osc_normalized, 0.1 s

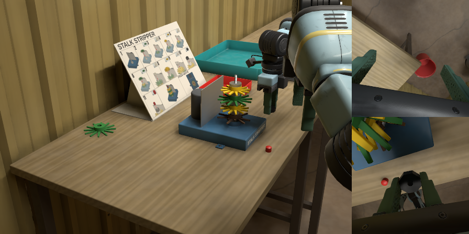R 443 -370 106, -1 0 -100, -48 -88 0, 32. L 428 57 287, 0 0 -100, 0 100 0, 110. Base. Camera 581 824 629, 12 -90 -42, -99 -12 -2

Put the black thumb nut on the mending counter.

[-0.042, 0.004, -0.123, -0.001, 0.000, -0.104, 0.97, 0.000, 0.000, 0.000, 0.000, 0.000, 0.000, -1.00, 0.000, 0.000, 0.000]
